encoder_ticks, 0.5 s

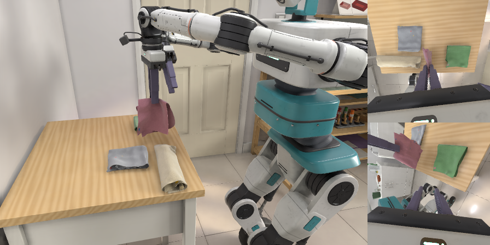R joints 56 73 -48 94 -58 91 13, 410 -292 938, -9 66 -74, 11 -73 -67, 39. L joints 104 -11 -94 49 105 -94 68, 511 -85 967, 0 0 -100, 14 -99 0, 8. Torso joints 304. Base. Camera 602 778 1270, -20 -89 -41, -98 22 0
2684,2875,1507,3123,1393,3088,2201,39,3232,1924,973,2601,3243,981,2818,8,304,0,0,2048

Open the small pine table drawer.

2684,2875,1507,3123,1393,3088,2201,39,3232,1925,973,2602,3243,981,2818,7,304,0,0,2048
